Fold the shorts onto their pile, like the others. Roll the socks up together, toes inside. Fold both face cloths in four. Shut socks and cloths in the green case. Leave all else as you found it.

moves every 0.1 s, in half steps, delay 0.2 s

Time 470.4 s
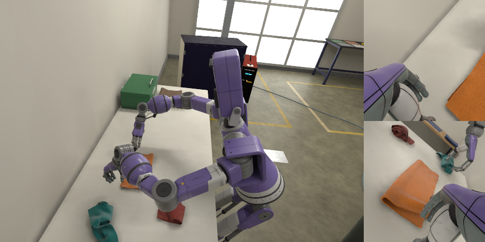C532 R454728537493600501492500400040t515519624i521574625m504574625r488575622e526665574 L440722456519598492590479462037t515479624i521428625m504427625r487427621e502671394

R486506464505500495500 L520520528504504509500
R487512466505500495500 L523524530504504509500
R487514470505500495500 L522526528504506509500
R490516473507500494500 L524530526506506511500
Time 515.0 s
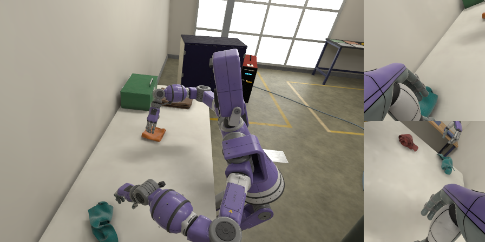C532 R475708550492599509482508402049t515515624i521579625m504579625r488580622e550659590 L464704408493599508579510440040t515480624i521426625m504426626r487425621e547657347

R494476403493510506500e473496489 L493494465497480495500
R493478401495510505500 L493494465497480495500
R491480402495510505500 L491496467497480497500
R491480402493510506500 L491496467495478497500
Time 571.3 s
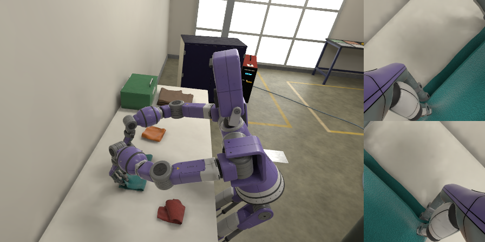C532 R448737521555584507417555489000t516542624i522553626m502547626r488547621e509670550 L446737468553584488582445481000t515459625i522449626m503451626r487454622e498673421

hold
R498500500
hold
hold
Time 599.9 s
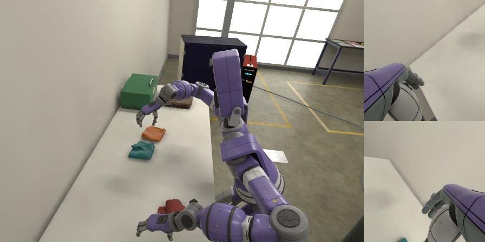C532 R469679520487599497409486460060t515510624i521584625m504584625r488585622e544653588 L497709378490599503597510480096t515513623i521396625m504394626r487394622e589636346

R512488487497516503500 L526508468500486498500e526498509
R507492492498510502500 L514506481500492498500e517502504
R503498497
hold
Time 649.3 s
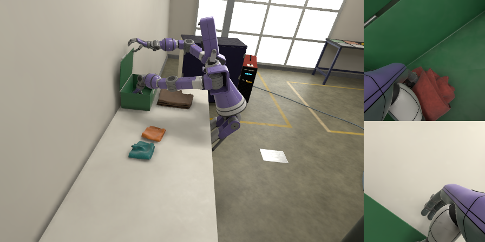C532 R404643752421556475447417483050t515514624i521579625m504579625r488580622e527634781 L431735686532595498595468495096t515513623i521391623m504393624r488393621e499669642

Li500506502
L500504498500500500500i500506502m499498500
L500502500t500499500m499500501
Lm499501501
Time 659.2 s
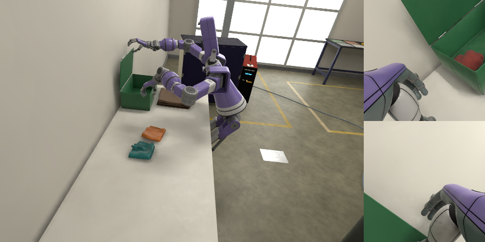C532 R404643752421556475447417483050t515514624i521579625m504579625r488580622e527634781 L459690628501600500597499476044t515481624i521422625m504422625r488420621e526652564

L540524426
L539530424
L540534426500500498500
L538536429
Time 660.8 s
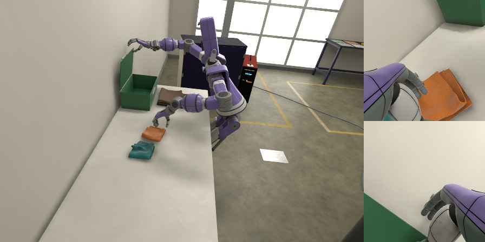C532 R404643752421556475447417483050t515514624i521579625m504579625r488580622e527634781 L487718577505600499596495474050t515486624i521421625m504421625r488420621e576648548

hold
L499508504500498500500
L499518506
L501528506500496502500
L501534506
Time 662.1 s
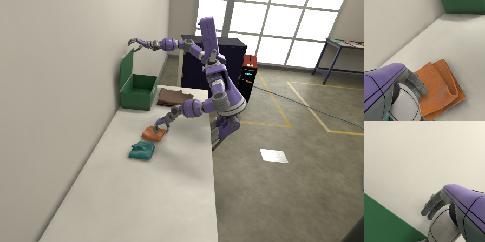C532 R404643752421556475447417483050t515514624i521579625m504579625r488580622e527634781 L487733578504600500598496480050t515486624i521421625m504421625r488420621e571650548

hold
hold
L500500500
hold
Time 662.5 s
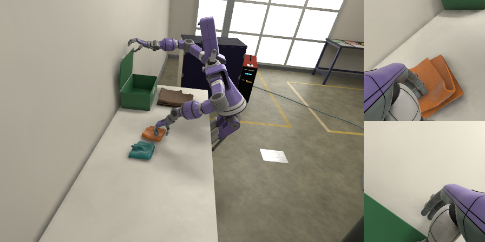C532 R404643752421556475447417483050t515514624i521579625m504579625r488580622e527634781 L488736578504600500598496480050t515486624i521421625m504421625r488420621e570651548

hold
L500502500
L500504500
L500504500
L500504500
L500506500
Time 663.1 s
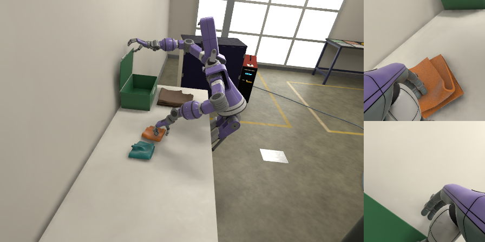C532 R404643752421556475447417483050t515514624i521579625m504579625r488580622e527634781 L488737578504600499598496480050t515486624i521421625m504421625r488420621e569651548

hold
L500504500
hold
L500504500
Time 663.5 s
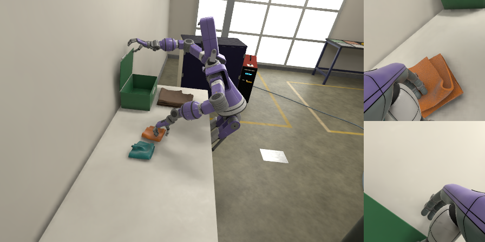C532 R404643752421556475447417483050t515514624i521579625m504579625r488580622e527634781 L488737578504600499598496480050t515486624i521421625m504421625r488420621e569651548

hold
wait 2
L506502499i500500501
L518502498500498500500
L532504497
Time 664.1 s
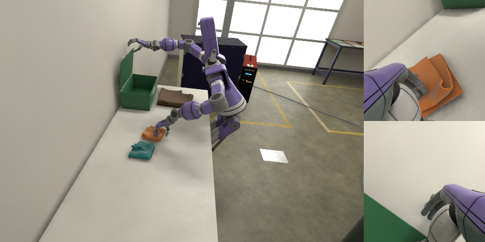C532 R404643752421556475447417483050t515514624i521579625m504579625r488580622e527634781 L488738578504600499598496480050t515486624i521421625m504421625r487420621e569651548

L542502495500498500500
L550502494500498500500
L552504493500496498500i500501499
L550504495
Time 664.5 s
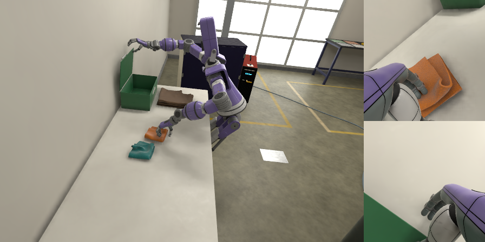C532 R404643752421556475447417483050t515514624i521579625m504579625r488580622e527634781 L494738578503600499598497481051t515486624i521420626m504420625r488420621e573649548

L552502495500498498500i500502499
L554502495500496498500
L552502495
L550504495500498500500
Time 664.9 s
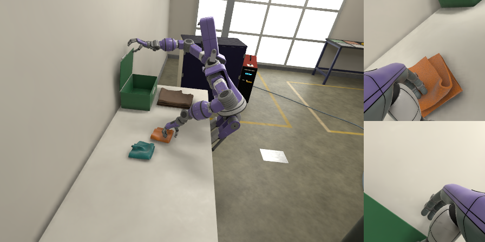C532 R404643752421556475447417483050t515514624i521579625m504579625r488580622e527634781 L505738577503600499598497483050t515486624i521421625m504420625r488420621e581645549

L552504495500498500500
L552502495502496500500i500501501m501501500
L554502495502496498500
L552502493
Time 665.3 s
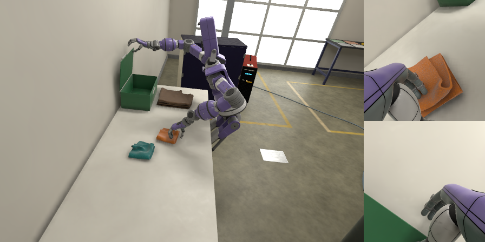C532 R404643752421556475447417483050t515514624i521579625m504579625r488580622e527634781 L515738576503600499599497485050t515486624i521421625m504420625r488420621e590642550

L552502493500498498500
L552502495500496498500
L550502495
L552504495500496500500m499500500
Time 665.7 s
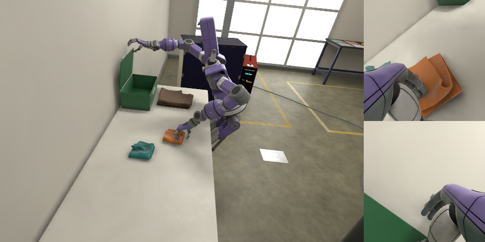C532 R404643752421556475447417483050t515514624i521579625m504579625r488580622e527634781 L525738574503600499599497487050t515486624i521421626m505421625r488420621e598638553

L552502493r500501501
L552502495i499501499
L552502495500498498500
L552502495502496498500r500500499
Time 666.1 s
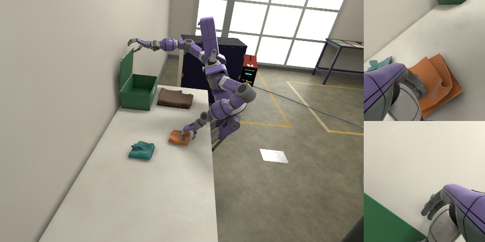C532 R404643752421556475447417483050t515514624i521579625m504579625r488580622e527634781 L536738574502600499599498489050t515486624i521421626m504421625r488420622e608636557

L550502494502496498500i500501500m500500501
L552502493500496498500
L552502493i501501500
L552502495500498500500
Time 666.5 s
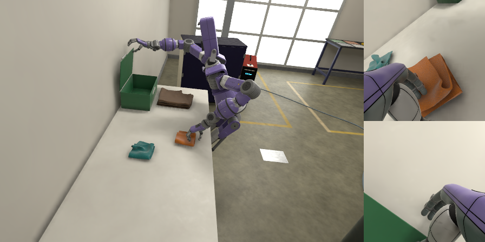C532 R404643752421556475447417483050t515514624i521579625m504579625r488580622e527634781 L546738573503600500600497492050t515486624i520421625m504420626r488420621e615632562

L554502493500496498500
L550502494500496498500
L546502494m500501499
L536502496
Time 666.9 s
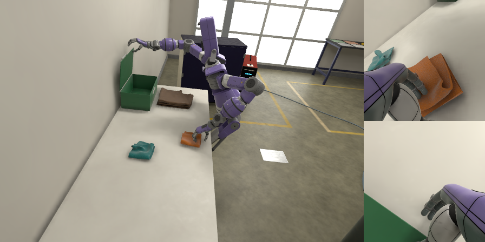C532 R404643752421556475447417483050t515514624i521579625m504579625r488580622e527634781 L556738572503600499600497494050t515486624i521421625m504420626r488420621e621629568

L526502497500498498500i500501501
L516502497
L508502498
L504502499502500500500m501500500
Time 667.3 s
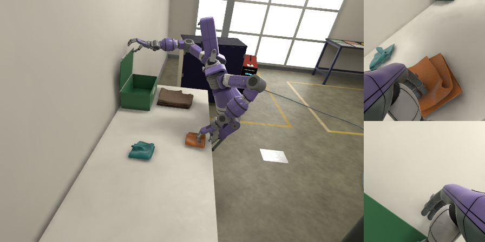C532 R404643752421556475447417483050t515514624i521579625m504579625r488580622e527634781 L563738571503600499600497495050t515486624i521421626m504421625r488420621e624627572

hold
Li500500499
hold
L504502499
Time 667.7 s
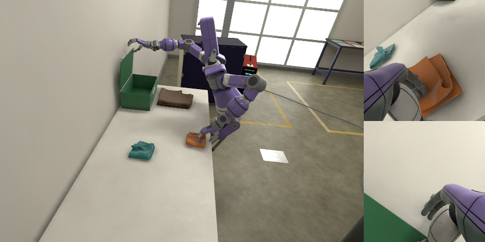C532 R404643752421556475447417483050t515514624i521579625m504579625r488580622e527634781 L564738571503600500600497495050t515486624i521421625m505421625r488420621e625626572

L512504499
L522502497m499501500
L532502497m499501501
L538502496498500502500
L540504498500500508500
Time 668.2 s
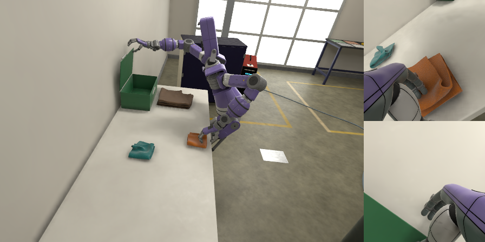C532 R404643752421556475447417483050t515514624i521579625m504579625r488580622e527634781 L566738571503600500600497495050t515486624i521420625m504421625r488420621e625626573

L540504498501500512500i500501501
L540506498501500514500
L538506496501500514500
L534508497501500512500m500501499
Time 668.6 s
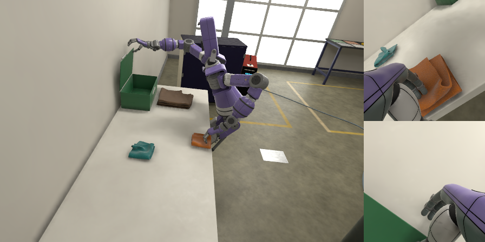C532 R404643752421556475447417483050t515514624i521579625m504579625r488580622e527634781 L574738570496600500600504495050t515486624i521420626m504421626r488420621e630625578

L528508498500500510500
L522506499502500508500
L514504499501500504500i500501499
hold
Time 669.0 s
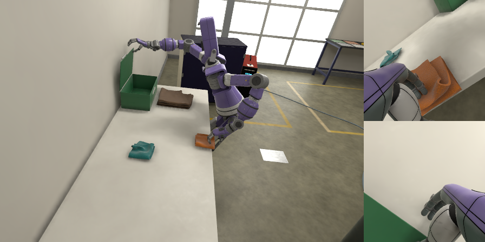C532 R404643752421556475447417483050t515514624i521579625m504579625r488580622e527634781 L580739570487599500599513495050t515486624i521420626m504421625r488420621e631626579

L500502500500500500500
L500502500
Li501502500
R500500502 L498502498e489498488
R501500506500502500500 L494502499 B499500502
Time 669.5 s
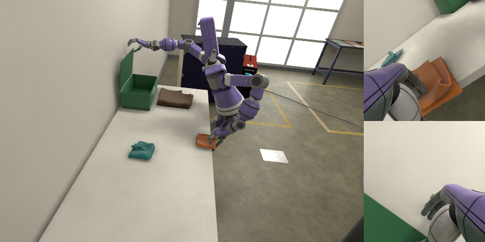C532 R404643752421556475447417483050t515514624i521579625m504579625r488580622e527634781 L582739570486599501599514495050t515486624i521420625m504421625r488420621e631626579

R501500512 L488502502500502500500m500500501 B498500505
R502502520500502500500 L482502504500504500500 B497501508
R504498528500504500500 L478502503500504500500 B496501510
R503500534500506500500t500501500 L472502504500504498500i500501500m500499500 B495501511
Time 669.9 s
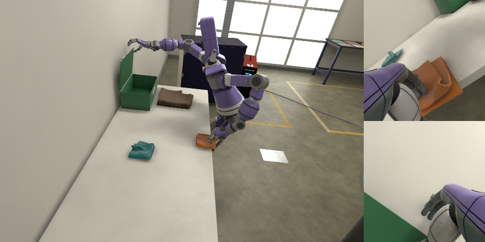C532 R404643752421556475447417483050t515514624i521579625m504579625r488580622e527634781 L582739570486599501599514495050t515486624i521421625m504421625r488420621e631626578

R504500540500506500500 L466502505500506498500 B494501514
R506500546500506500500 L462502506500508500500 B493501516
R506500548500508500500 L459502507500508500500i499500501 B493501518
R507500554500508500500 L455502508500508500500 B492501519
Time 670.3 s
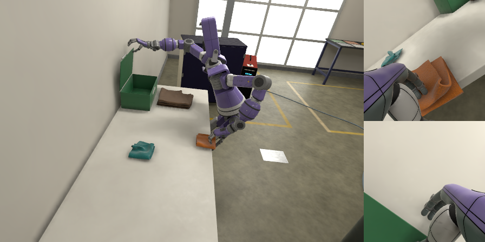C532 R404643753421556475447417483050t515514624i521579625m504579625r488580622e528634779 L582739570486599501599514495050t515486624i521421625m504421625r488420621e634626577

R507500560500508500500 L451502508500508500500 B491502521
R507498562500508500500 L449502509500508500500 B491502522
R509500561500510500500 L444502508500510500500 B490502524
R508498566500510500500 L442502508500510500500 B490501524
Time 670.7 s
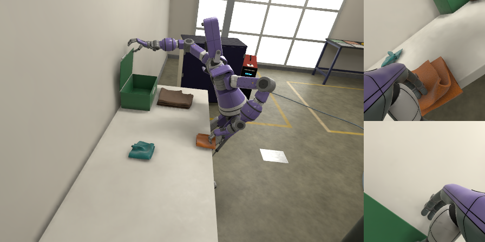C532 R404643753421556475447417483050t515514624i521579625m504579625r488580622e528633777 L582739570486599501599514495050t515486624i521421626m504421625r488420621e641629575

R508502568500510500500 L441502511500510500500i500501499 B490501525
R508498568500510500500 L443502510500510498500 B490502525
R508500568500510500500 L443502510500510498500 B490502525
R508500566500510500500 L442502508500510500500 B490502524
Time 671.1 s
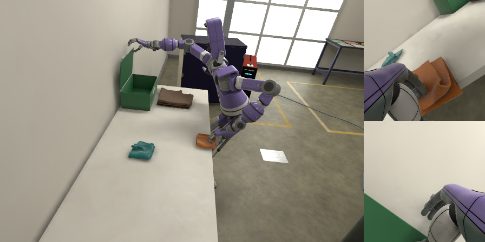C532 R404643753421556475447417483050t515514624i521579625m504579625r488580622e528632774 L582739570486599501599514495050t515486624i521421625m504421625r488420621e649632573

R507500564500510500500 L447502509500510500500 B490502523
R507502564500510500500 L447502509500510500500 B490502523
R508500558500508500500 L451502508500508500500i501501500 B491501522
R508500556500508500500 L452502506500508498500 B491501521
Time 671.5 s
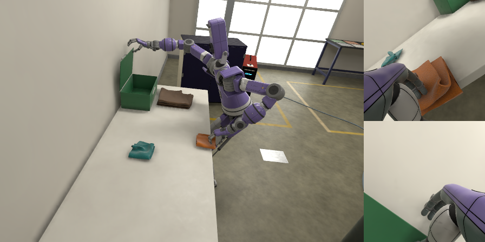C532 R404643752421556475447417484050t515514624i521579625m504579625r488580622e527632771 L582739570486599501599514495050t515486624i521421625m504420625r488420621e657637570

R505500552500508500500 L457502507500508498500r500500501 B492501519
R504500546502508500500 L460502506500506500500 B493501517
R504500538502506500500 L464502506500506500500m500500501 B494501515
R503500534500506500500 L470502504 B495501513
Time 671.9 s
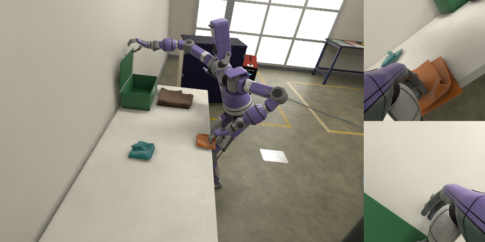C532 R404643752421556475447417483050t515514624i521579625m504579625r488580622e528633769 L582739570486599501599514495051t515486624i521420625m504420625r488420622e662641568

R502500530 L474502503500504498500i500501501 B496501511
R503500522500502500500 L480502502500504500500i499501501 B496501509
R501500516500502500500 L486502501 B497501506
Lr500501499 B498500503
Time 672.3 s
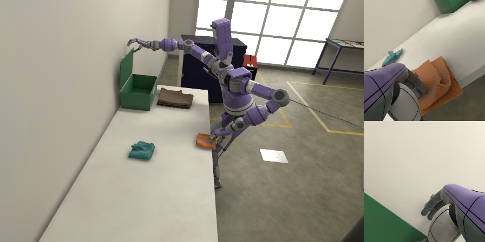C532 R404643752421556475447417483050t515514624i521579625m504579625r488580622e527633767 L582739570486599500599514496050t515486624i522421626m504420626r488420622e666645567

Lm500501499
R498500500 L498502500i500502499
hold
Lr500499500
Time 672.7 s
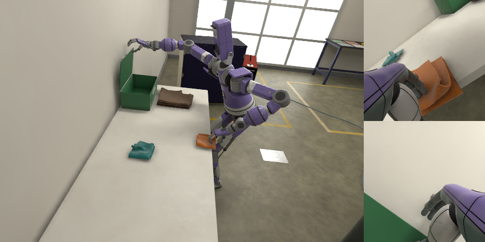C532 R404643752421556475447417483050t515514624i521579625m504579625r488580622e527633766 L582739570485599501599515496051t515486624i521420626m504420625r488421621e668645567

hold
L500502500i500501500
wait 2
L502502500501500506500
L504504499501500514500m500500501
L506508499500502520500
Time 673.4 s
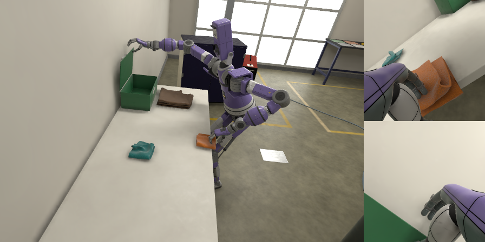C532 R404643752421556475447417483050t515514624i521579625m504579625r488580622e527633766 L582739570485599501599515496050t515486624i521421625m504421625r488420621e668646567

L506510499501502524500
L506512499502500528500
L506512499502500528500
L504510499501500524500e500522502
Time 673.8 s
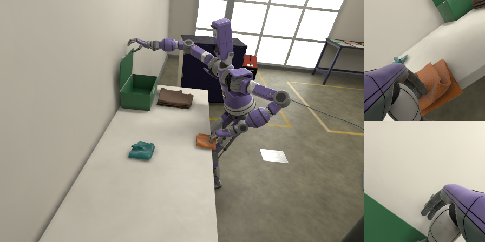C532 R404643752421556475447417483050t515514624i521579625m504579625r488580622e527633766 L582740570472596501596528495050t515486624i521421625m504421626r488420621e670648570

L503504503502504520500i500501500m500501500e468492466
L502504502504504518500e413462416
L502512498500498520500m500501499e390472405
L499516494499496525500i500500501m500500499e389504419
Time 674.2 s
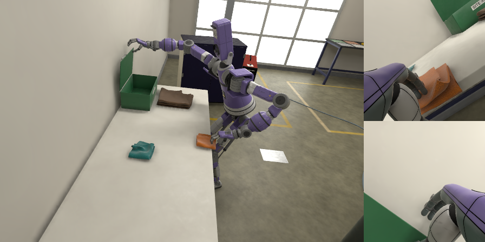C532 R404643752421556475447417483050t515514624i521579625m504579625r488580622e527633766 L583741570455589503589545495050t515486624i521421625m504421626r488420621e669651569

L501514496500496527500i500499500e399526440
L502514498502498528500e397542450
L500512498501500526500
L500510498501500524500
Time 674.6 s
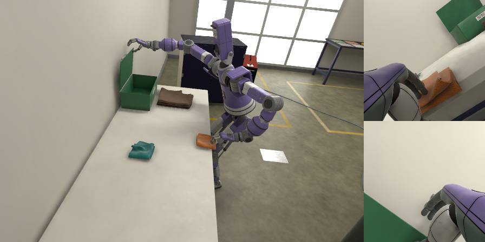C532 R404643752421556475447417483050t515514624i521579625m504579625r488580622e527633766 L583743570441581503581559496050t515486624i521421626m504420625r488420621e648649552

L500508500500500518500i500501500
L498506500499498513500
L498504500500498508500
Lm500501501
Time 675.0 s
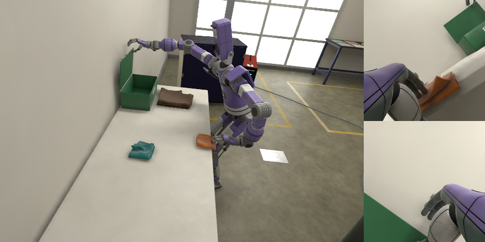C532 R404643752421556475447417483050t515514624i521579625m504579625r488580622e527633766 L582744570428569504569572497051t515486624i521420625m504420625r488420621e633659547

hold
Li500501500
hold
Lt500496500i500504500m500505500r500504500
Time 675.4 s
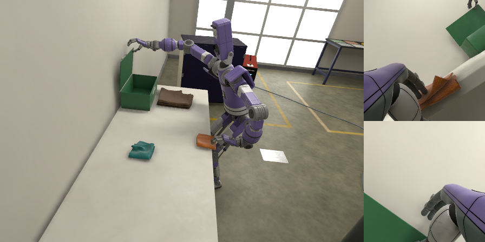C532 R404643752421556475447417483050t515514624i521579625m504579625r488580622e527633766 L582745570426567503567575497050t515486624i521420625m504421626r488420621e630662547

L496500501500500502500t500495500i500505500m500506500r500505500e504502501
L494498501501500504500i500505500m500506499e504504501
L496498501501500504500t500496500i500505500m500506499r500505500e502506502
L494498501501500504500t500496500i500505500m500506500r500505500
L496498501501500504500t500496500i500505500m500505500r500505500
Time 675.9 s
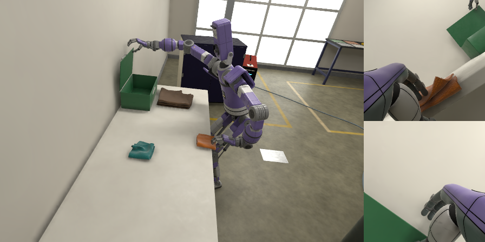C532 R404643752421556475447417483050t515514624i521579625m504579625r488580622e527633766 L581744570424565503565576497042t515481624i521424625m504425625r488424621e631662547

L496498499t499496500i500505500m500505500r500505500
L496498499t499496500i500505500m500506500r500505500
L494498501500500500500t500496500i500506500m500506500r500505500
L496498501t500495500i500506500m500506500r500505500
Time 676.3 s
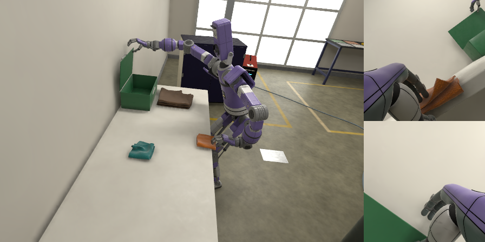C532 R404643752421556475447417483050t515514624i521579625m504579625r488580622e527633766 L580743570423563504563577497032t515477624i521430626m504431626r488430621e630663547

L496496499t500495500i500506500m500506500r500505500
L494496501500500498500t500495500i500507500m500507500r500505500
L494496501499500496500t500495500i500507499m500507499r500505500
L496496499t500495500i500508499m500507499r500505500
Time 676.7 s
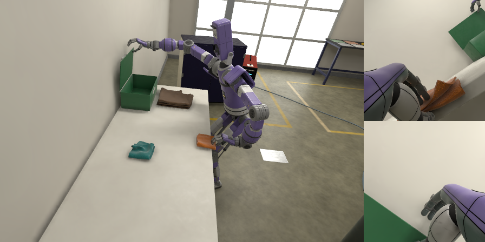C532 R404643752421556475447417483050t515514624i521579625m504579625r488580622e527633766 L580742570423563503563578497021t515471625i521435626m504436626r487435622e631662547

L496496499501500496500t500494500i500508499m500508499r500506500
L494496501501500494500t500493500m500508499r500506500
L496496501501500494500t500497499i500508499m500503498r500506499
Li500508499r500507499
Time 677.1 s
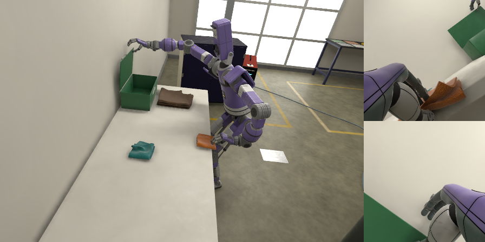C532 R404643752421556475447417483050t515514624i521579625m504579625r488580622e527633766 L579741570424565503565576497013t514469625i521441626m504441627r487441622e633659547

Lr500507499
Lt502483496i499508497m501507498r501507500
Lt503470489i498515493m501510496
Lt505459481i498522489m501513495r501507497
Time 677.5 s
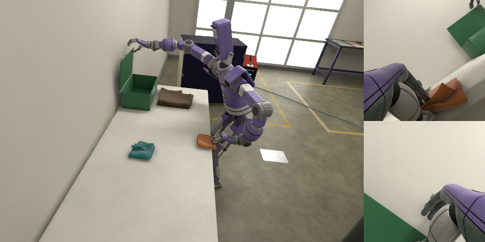C532 R404643752421556475447417483050t515514624i521579625m504579625r488580622e527633766 L578741570426567503567575497012t515470625i522444627m504442625r487447622e635657547

Lm501513494r501509496
Li499523489
Lt506463482
Li499524489
hold
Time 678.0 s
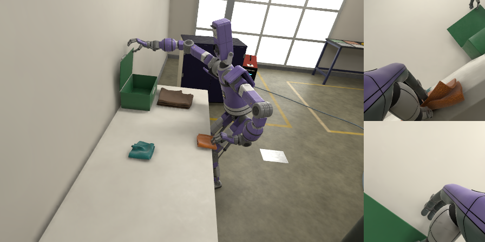C532 R404643752421556475447417483050t515514624i521579625m504579625r488580622e527633766 L578740570425566503566575497005t514464624i521443626m505444626r487448623e635657547

L498500500t505463481
L496484499
L492466500
Re502500500 L485446499e537448511
L479434498r502506497
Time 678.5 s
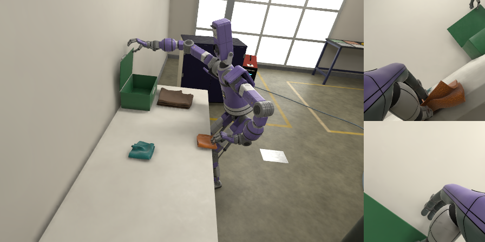C532 R404643752421556475447417483050t515514624i521579625m504579625r488580622e527633766 L578738570426567503567574497005t515464624i521443627m505444626r487450622e636656548

L473432498
L467434497
L462438496
L456442497
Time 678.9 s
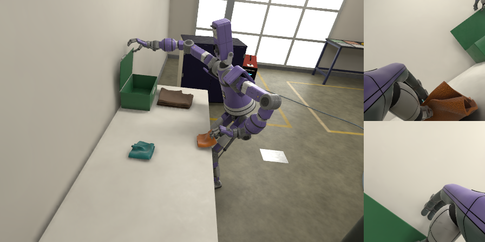C532 R404643752421556475447417483050t515514624i521579625m504579625r488580622e527633766 L573725569426567503567574497005t515463624i521443627m505444626r488451622e644644551

L451446498500502500500
L444452498500504500500
L438458495498506502500
L438464495500508502500
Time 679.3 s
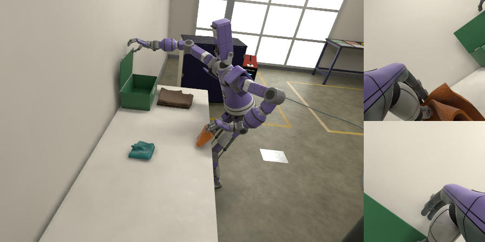C532 R404643752421556475447417483050t515514624i521579625m504579625r488580622e527633766 L564713569426568504567574497005t515463624i521443627m505444626r488451622e650636555

L434468496500508502500
L434470496500508500500
L432470496500510500500
L432470498500512500500
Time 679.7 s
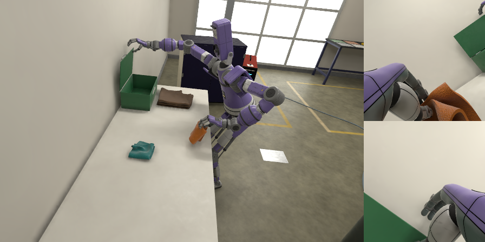C532 R404643752421556475447417483050t515514624i521579625m504579625r488580622e527633766 L550706568426567508567574493005t515463624i521443627m505444626r488451622e649636554

L432470498500514502500
L432472498500514502500
L432474498498516500500
L433474500500516500500
